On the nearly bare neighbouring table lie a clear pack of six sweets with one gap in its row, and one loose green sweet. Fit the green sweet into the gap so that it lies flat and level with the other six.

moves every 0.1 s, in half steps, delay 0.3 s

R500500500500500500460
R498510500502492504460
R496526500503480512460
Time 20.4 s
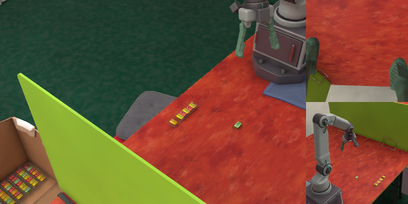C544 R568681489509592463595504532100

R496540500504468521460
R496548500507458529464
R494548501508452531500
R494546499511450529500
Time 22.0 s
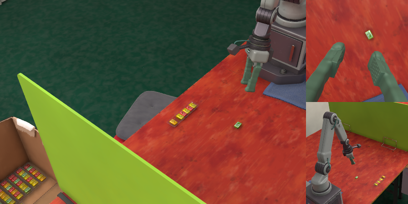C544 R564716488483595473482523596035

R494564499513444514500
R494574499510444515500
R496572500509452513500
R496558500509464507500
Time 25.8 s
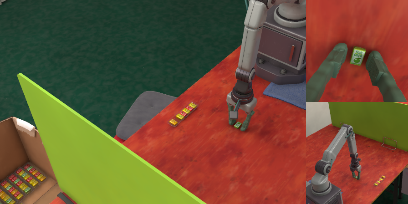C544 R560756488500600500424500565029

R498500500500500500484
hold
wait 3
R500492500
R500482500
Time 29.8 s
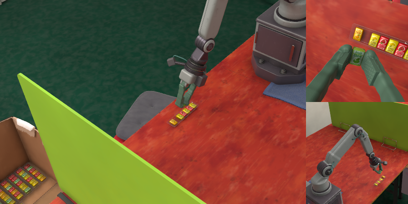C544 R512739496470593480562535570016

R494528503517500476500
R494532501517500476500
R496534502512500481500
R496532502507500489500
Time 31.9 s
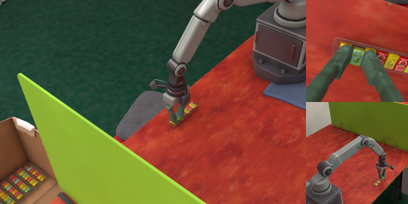C544 R509754496500600500567500574018

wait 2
R500486500498500502500
R500470500495500506540
R498460498490498515540
R498460498485498522540
R498462498483500526537
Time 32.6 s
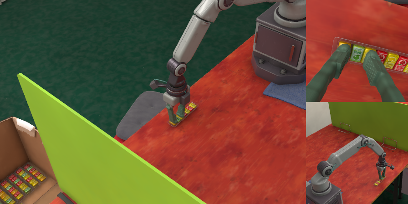C544 R509752496499600499567501574021

R500460498483500526500
R506444503486500520500
R509426505490500515500
R511428507495500509500
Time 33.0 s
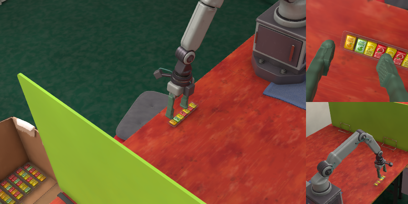C544 R509743496482598488565520573069

R513442508498500504500
R507468507
R502490502
hold
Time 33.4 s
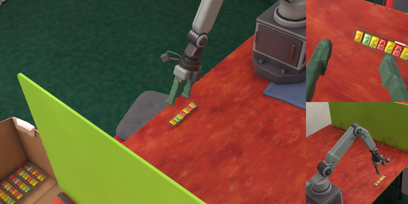C544 R511731497473595482562532571069

hold
R500500500
hold
hold
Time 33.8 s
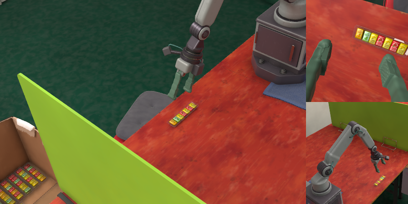C544 R512727498473594482562532571069

hold
hold
hold
hold
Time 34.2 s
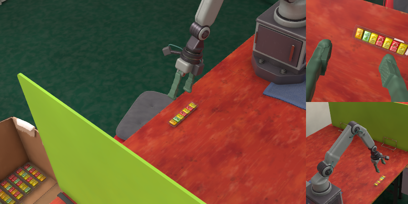C544 R512727498473594482563532571069

hold
hold
hold
hold
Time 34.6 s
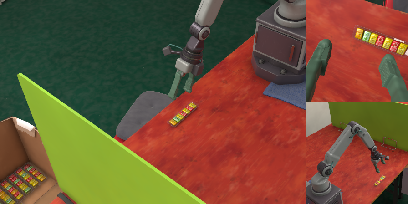C544 R512727498473594482563532571069

done
